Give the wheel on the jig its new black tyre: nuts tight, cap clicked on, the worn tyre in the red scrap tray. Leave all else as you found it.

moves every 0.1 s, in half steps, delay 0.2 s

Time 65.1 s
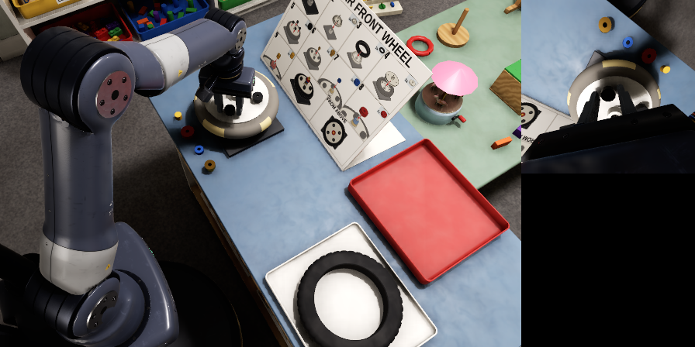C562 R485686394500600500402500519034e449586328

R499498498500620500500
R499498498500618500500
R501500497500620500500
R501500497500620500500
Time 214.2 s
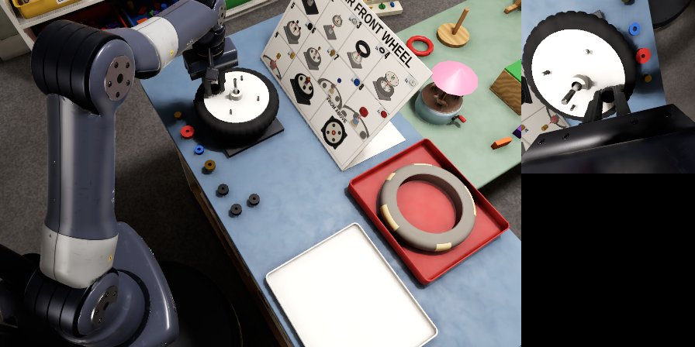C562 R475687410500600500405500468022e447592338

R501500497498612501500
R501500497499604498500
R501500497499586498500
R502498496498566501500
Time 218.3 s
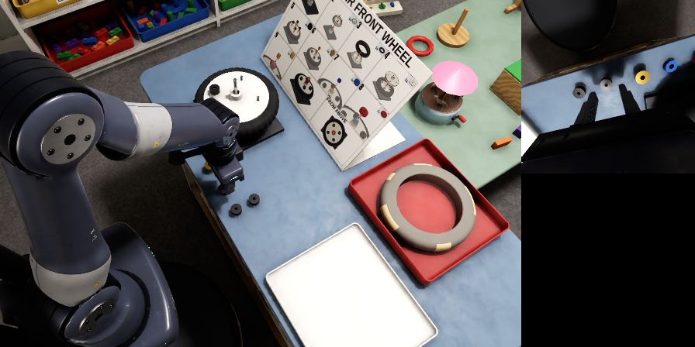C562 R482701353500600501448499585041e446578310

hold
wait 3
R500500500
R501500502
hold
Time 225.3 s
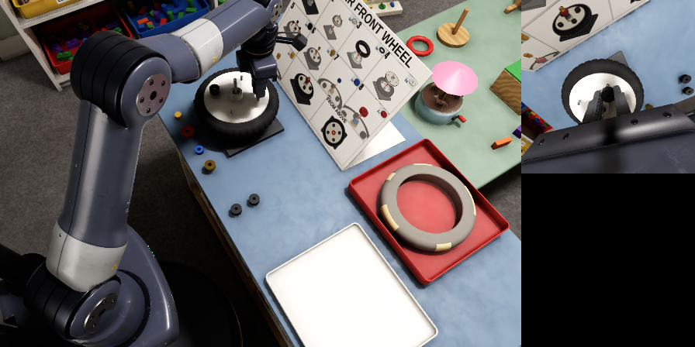C562 R501680403500600500530500405023e458594335

R499508496
R499510496
R499508498
R499508498
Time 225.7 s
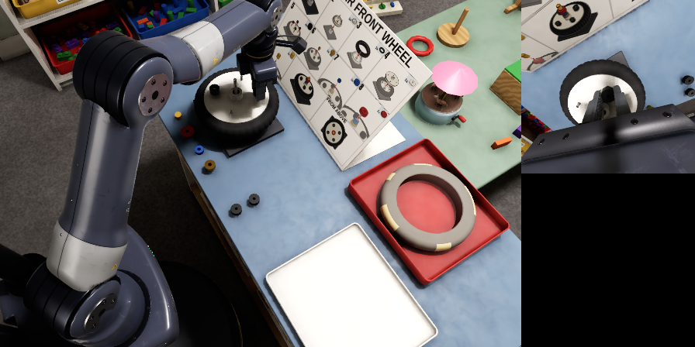C562 R501682403500600500530500405023e458595336

R499508498
R501510497
R501510497
R501506497
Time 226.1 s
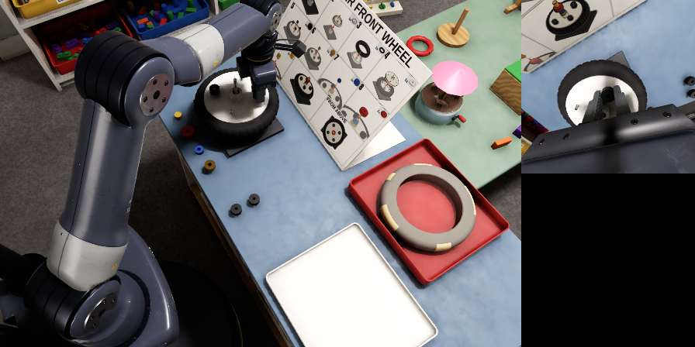C562 R501685403500600500530500405023e458595336

hold
hold
R499498498500550500500
R499500498500598500500
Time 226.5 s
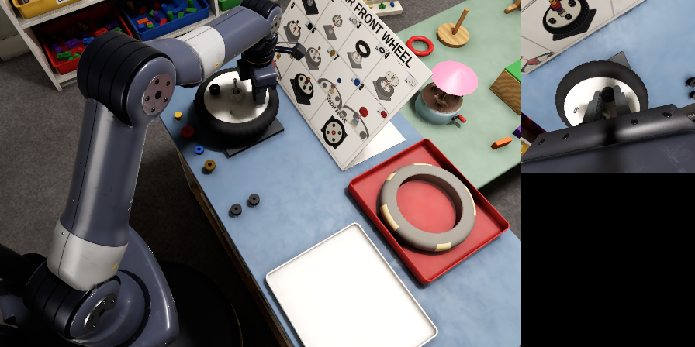C562 R501686403500600500530500405022e459596337

R501500497500618500500
R501500497500616500500
R501500497500620500500
R501500497500618500500
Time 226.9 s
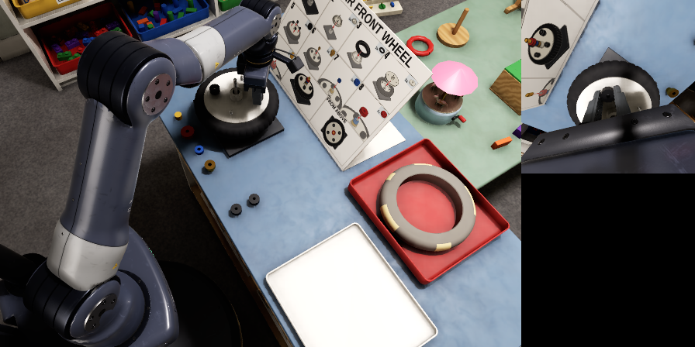C562 R501686404500600500474500403022e459596337

R501500497498620501500
R501500497498620501500
R501500497497620499500
R498498497497618499500
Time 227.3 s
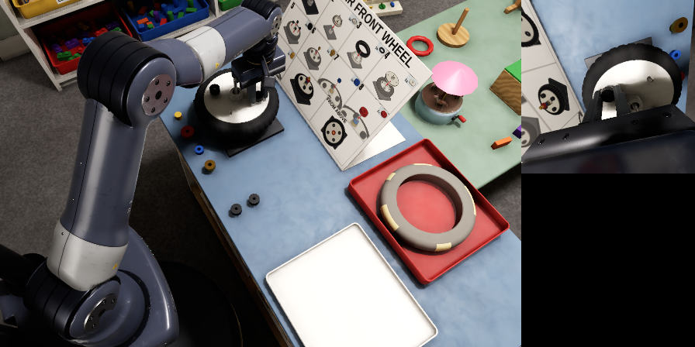C562 R501686404500600500409500459022e459596337

R499498498499620498500
R499498498500620500500
R501500497500620500500
R501500497500618500500
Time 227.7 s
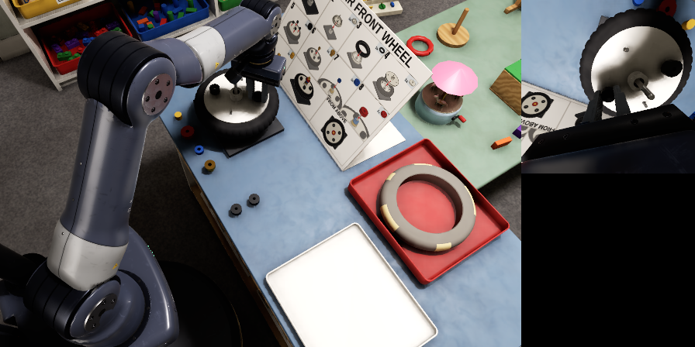C562 R501686403500600500411500545022e459596337

R501500497500618500500
R501500497498616501500
R501498497497620499500
R501498497497620499500
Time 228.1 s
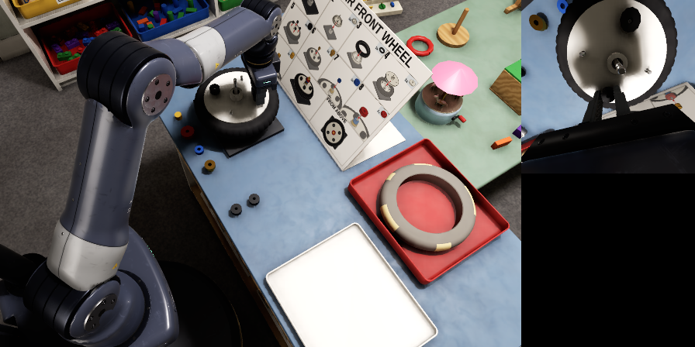C562 R501686403500600501478499598022e459596337

R501500497497618499500
R501500497497620499500
R499500496497620499500
R499498496499620498500
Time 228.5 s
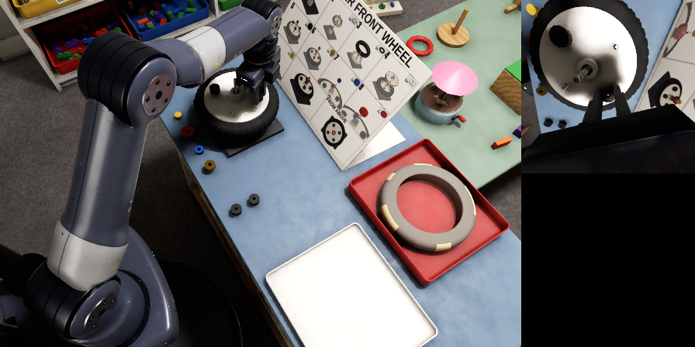C562 R501687404499600500562500578022e459596337

R499498496499620498500
R501498497498612501512
R499498498498568501500
hold
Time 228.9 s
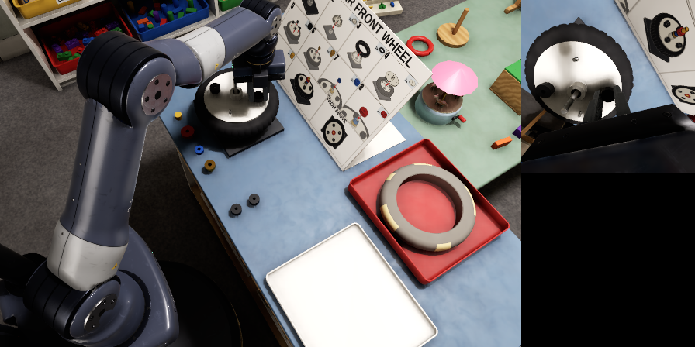C562 R501687403500600500599500511022e459596337

R499498498500504500500
R501498497500492500500
R501498497500450500500
R499498498502406499500
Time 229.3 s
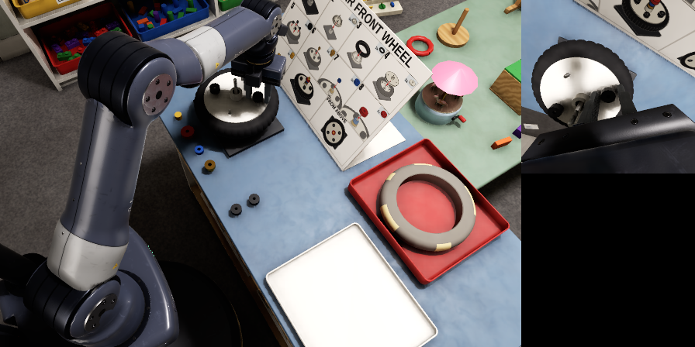C562 R501687403500600500595500470034e459596337

R499498498503386501500
R499498498501382502500
R501498497501380502500
R499498496503378501500
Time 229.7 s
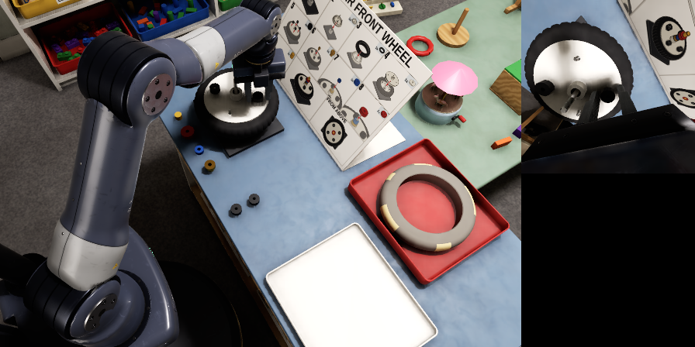C562 R501687404500600500599500515034e459596337

R499498496503380501500
R499498498502384499500
R499498498502382499500
R499498498500382500500
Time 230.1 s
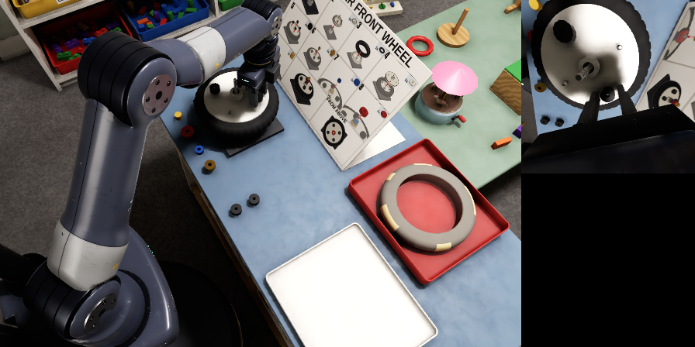C562 R501687403499600500549500587034e459596337

R501498497501382502500
R501498497501382502500
R501498497503380501500
R499498498502380499500
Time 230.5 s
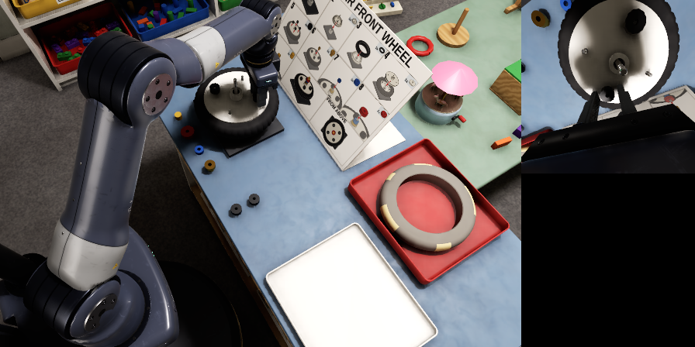C562 R501687404500600500454500589034e459596337

R499498498502382499500
R499498498500382500500
R501498497501380502500
R501498497501378502500
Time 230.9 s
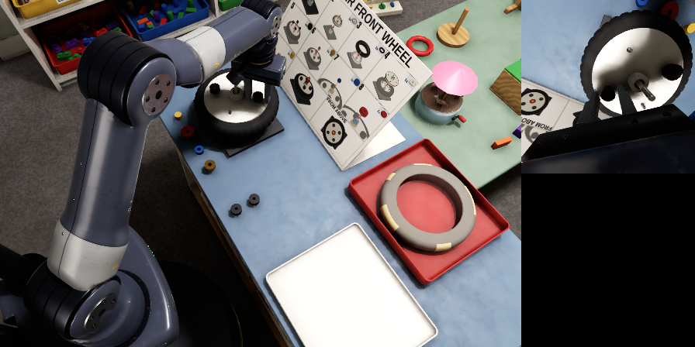C562 R501686404500600500402500520034e459596337

R499498496503380501500
R498498497502382499500
R499498498502380499500
R499498498503380501500
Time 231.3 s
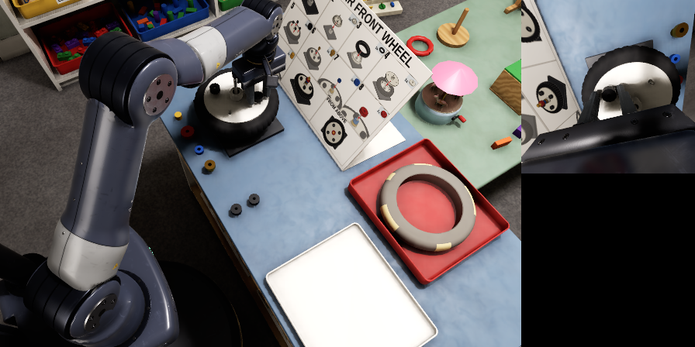C562 R501687403499600500423499436034e459596337

R501498497503382501500
R501498497502390499466
R501498497500428500500
hold
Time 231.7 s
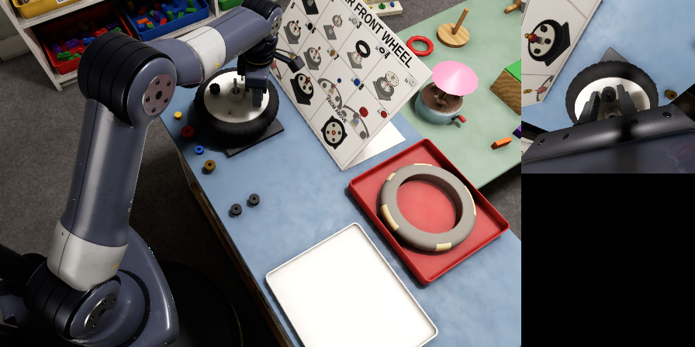C562 R501686403499600500500500400034e459596337

R499498498500496500500
R499498498500508500500
R499498498500550500500
R499498498500594500500
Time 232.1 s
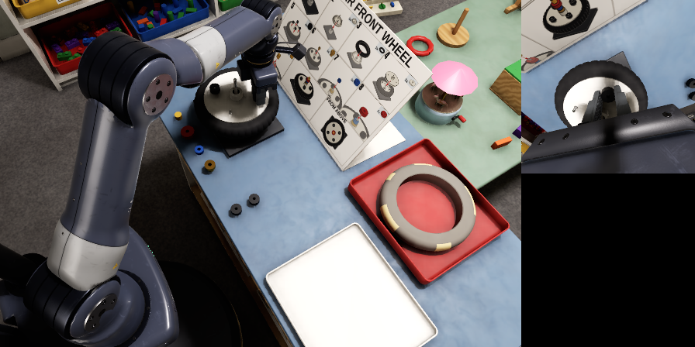C562 R501686403500600500532500405024e459596337

R499498498500614500500
R499498498498618501500
R499498498498620501500
R499498498498618501500
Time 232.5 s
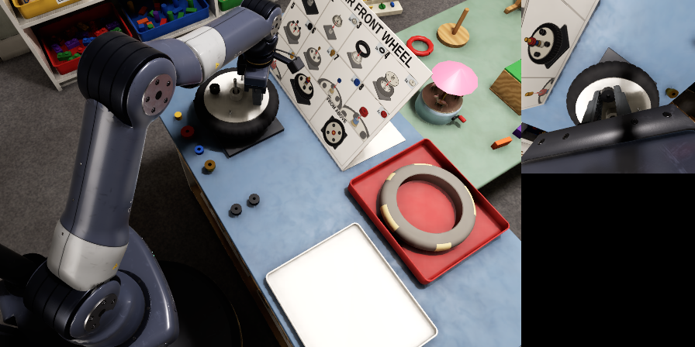C562 R501686403500600500486500401023e459596337

R499498498500618500500
R499498498500618500500
R499498498498620501500
R499498498498620501500
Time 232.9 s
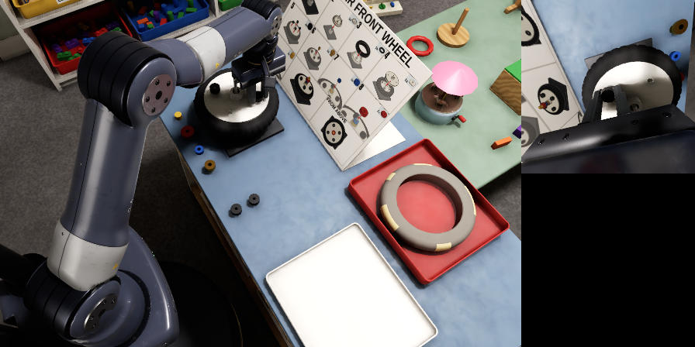C562 R501686403500600500414500448023e459596337

R499498498498620501500
R499498498500620500500
R501498497500620500500
R501498497500618500500
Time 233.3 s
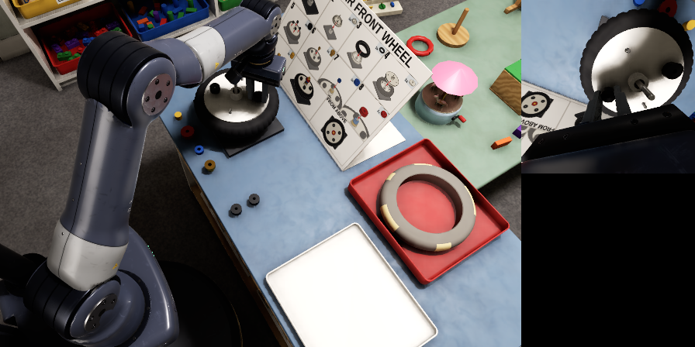C562 R501687403500600500410500545023e459596337

R501498497500620500500
R501498497500620500500
R501498497498622501500
R501498497498622501500
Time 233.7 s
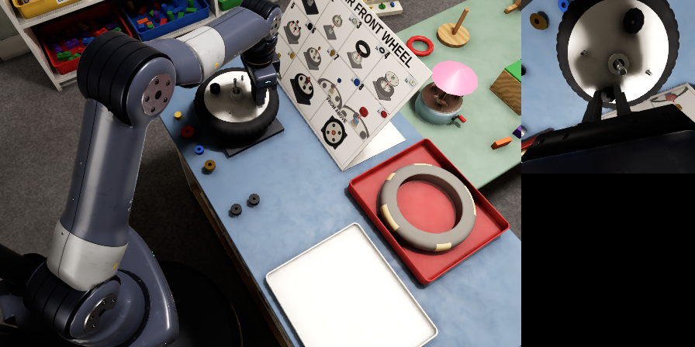C562 R501687403500600500478500597023e459596337

R501498497500618500500
R501498497499618498500
R501498497499616498500
R499498498500618500500
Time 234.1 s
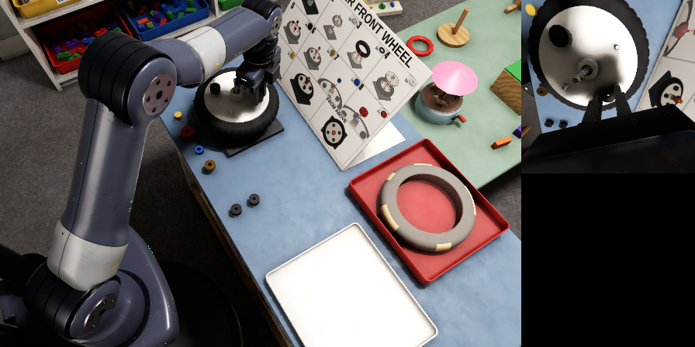C562 R501687403500600500563500578023e459596337

R499498498500620500500
R499498498500610500510
R499498498500572500500
hold
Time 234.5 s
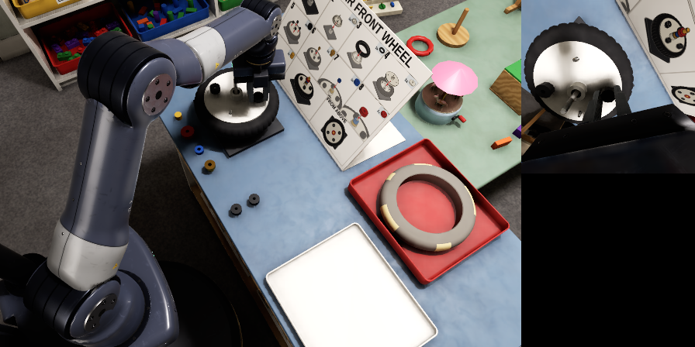C562 R501687403500600500600500501023e459596337

R501498497500504500500
hold
hold
R499498498501450502500
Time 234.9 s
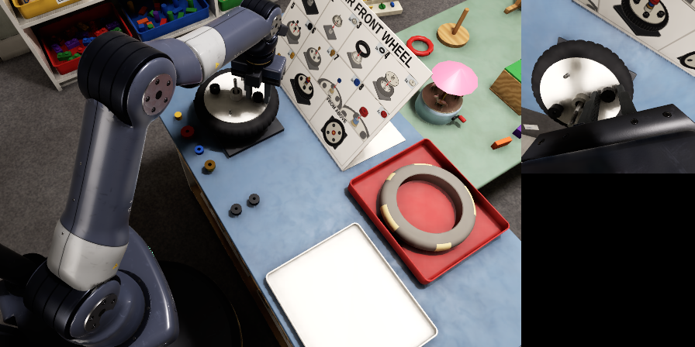C562 R501687403500600500595500470033e459596337

R499498498501400502500
R501498497502382499500
R501498497502382499500
R498498497501380502500
